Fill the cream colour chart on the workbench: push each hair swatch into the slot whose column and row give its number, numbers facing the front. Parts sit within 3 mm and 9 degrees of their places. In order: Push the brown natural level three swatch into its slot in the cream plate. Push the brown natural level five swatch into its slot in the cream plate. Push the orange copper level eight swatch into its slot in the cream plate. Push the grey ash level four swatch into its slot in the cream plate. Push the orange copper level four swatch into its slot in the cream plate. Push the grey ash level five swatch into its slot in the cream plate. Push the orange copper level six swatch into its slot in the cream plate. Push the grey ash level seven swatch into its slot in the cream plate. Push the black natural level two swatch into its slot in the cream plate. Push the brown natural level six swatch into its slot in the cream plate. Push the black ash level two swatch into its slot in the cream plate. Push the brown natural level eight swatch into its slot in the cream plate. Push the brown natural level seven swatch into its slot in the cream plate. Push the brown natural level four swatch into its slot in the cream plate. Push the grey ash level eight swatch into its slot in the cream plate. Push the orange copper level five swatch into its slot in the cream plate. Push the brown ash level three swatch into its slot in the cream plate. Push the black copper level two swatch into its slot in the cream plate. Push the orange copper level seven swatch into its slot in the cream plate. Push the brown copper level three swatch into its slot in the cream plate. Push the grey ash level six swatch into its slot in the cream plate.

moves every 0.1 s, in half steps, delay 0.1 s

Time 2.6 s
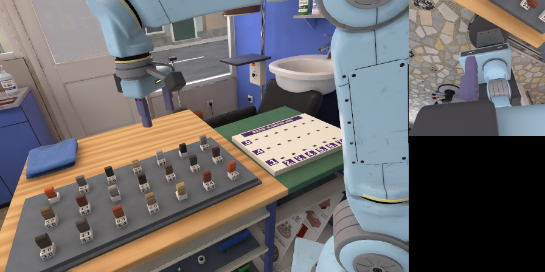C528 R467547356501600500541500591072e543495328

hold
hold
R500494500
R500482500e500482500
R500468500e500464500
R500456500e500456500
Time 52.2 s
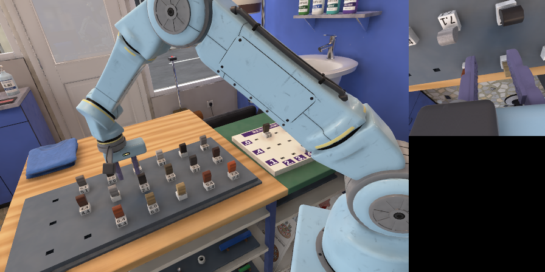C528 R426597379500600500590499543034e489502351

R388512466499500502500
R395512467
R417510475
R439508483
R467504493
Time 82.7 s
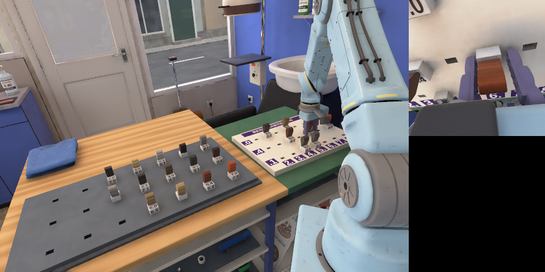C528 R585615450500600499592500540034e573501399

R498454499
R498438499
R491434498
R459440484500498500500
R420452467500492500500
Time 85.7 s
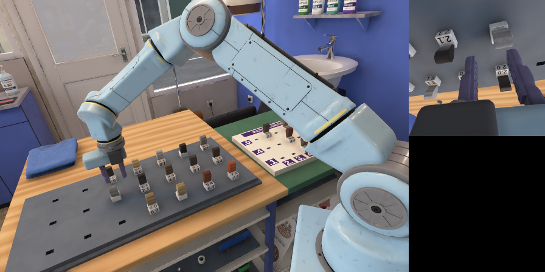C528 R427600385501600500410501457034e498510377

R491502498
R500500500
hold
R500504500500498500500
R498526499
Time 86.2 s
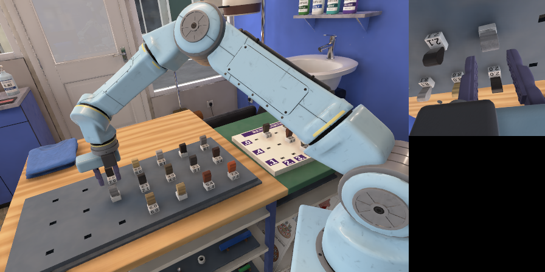C528 R426600384500600500410500457034e497511377

R498548499
R500560497
R501556498e488532514
R498542499
R497524500500500500466
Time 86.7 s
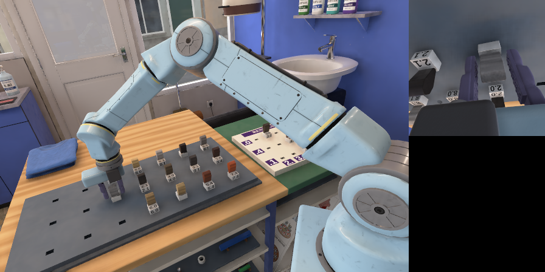C528 R425614384501600500410501457034e494519379

R497510497
hold
hold
hold
R500500500
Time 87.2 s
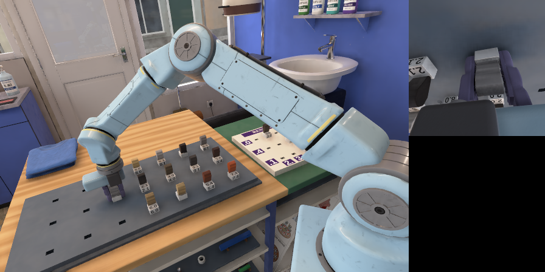C528 R425615383501600500410500456025e493519379

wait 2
R500484500
R500466500
R500438500
R506418502
R544420513500502500500
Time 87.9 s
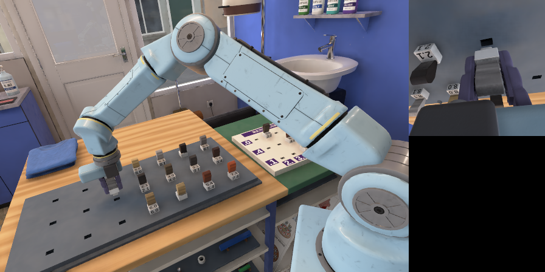C528 R425603384500600500410500456025e497512377

R583438525500506500500
R610458534500520500500
R617476535500536500500
R621486536500554500500
R623490537498568499500
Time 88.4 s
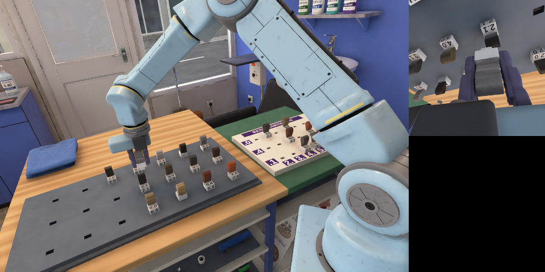C528 R454592392500600501402500482025e519493378

R625492537498576499500
R623494537500576500500
R623496537500578500500
R624498539500580500500
R624500539500578500500
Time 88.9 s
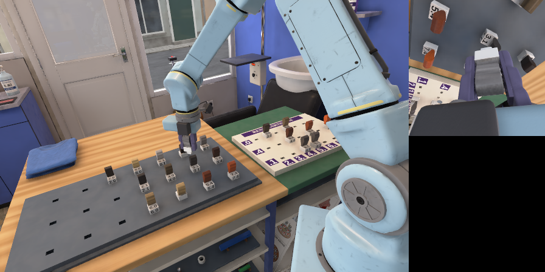C528 R488591403500600500415500553025e538482373

R623500537498576499500
R623500537498576499500
R624500539500578500500
R625502537500578500500
R621504536500576500500
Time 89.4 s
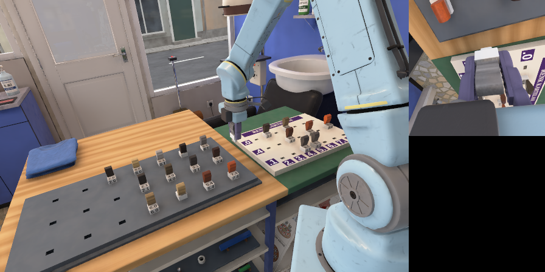C528 R522591413499600500473500596025e552477370

R621504539501576498500
R625504537500576497500
R623504537498576499500
R620506538500576500500
R623508537500576500500
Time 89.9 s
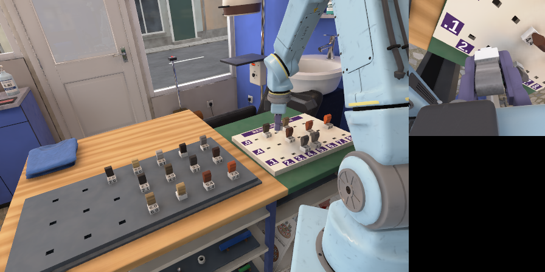C528 R555592423500600500545500589025e562477372

R625508537500578500500e548516524
R624508539500572500500
R624510539500564500500
R618512536500546500500
R615512534501530498500
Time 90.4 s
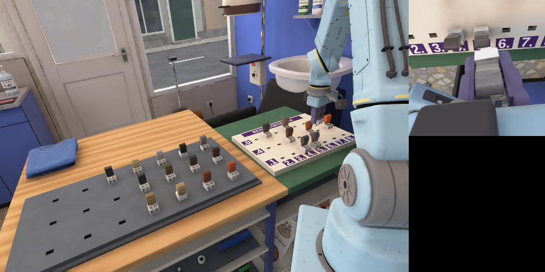C528 R589595434499600500589501546025e575483380

R592510527501514498500
R564508520
R529504509
hold
hold
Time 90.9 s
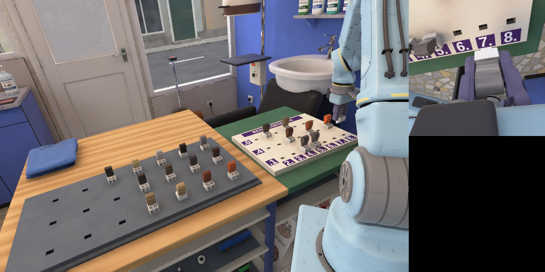C528 R604596438500600500592500540025e583487384

R499500502
R499506502
R499528502
R499552502497500500500
R499564502
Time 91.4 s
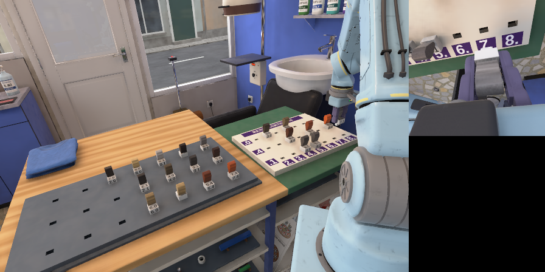C528 R604602438500600499591501540025e583491387

R499564502
R500548500
R500532500
R500524500
R500524500
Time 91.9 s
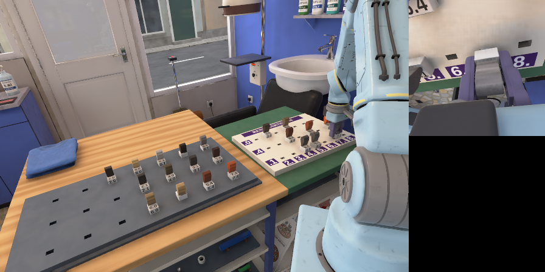C528 R603614438500600499591501541025e586497393

R500514500
hold
hold
R498502499500500500510
R494498498500500500509
hold
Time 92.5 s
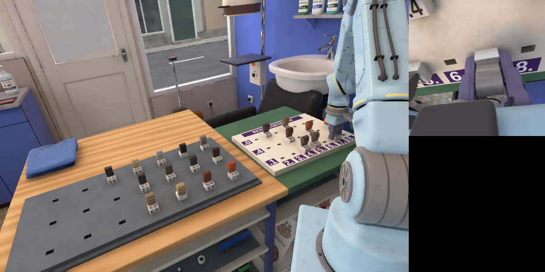C528 R603616438500600499591500541033e585498394

hold
hold
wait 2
R500478500
R500454500
R498436499
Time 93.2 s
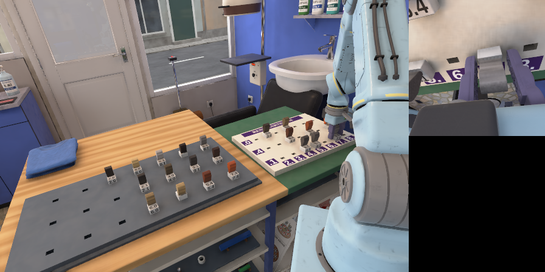C528 R603612438500600499591500540034e584495391

R488430498
R451440490
R409456484
R383472481
R380484478
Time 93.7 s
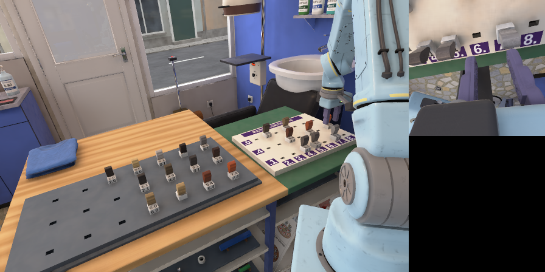C528 R589597436500600499591500541034e572484382

R376490477
R376492477
R376494477500498503500
R376496477
R377496478
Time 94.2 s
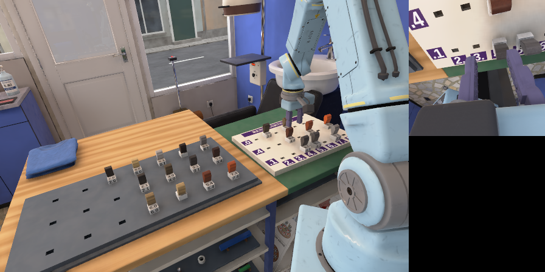C528 R555594429499600499591501541034e555480376

R375498479
R374500476
R376500477
R376500477500498500500
R377502478
